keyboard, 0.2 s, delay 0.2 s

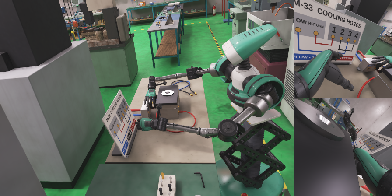R -68 825 1470, -6 93 -35, -13 -36 -92, 3, tips 24 32 126, 21 48 119, 1 52 123, -17 144 98, -38 124 85. L -109 766 1188, 3 55 84, 99 9 -9, 96, tips 15 12 123, 21 -106 124, 4 -106 125, -13 -107 122, -28 -104 102. Base. Camera 880, -7 45 89, 99 14 0

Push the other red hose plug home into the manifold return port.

R> x3 index 0 -8 -5 middle 1 -3 -3
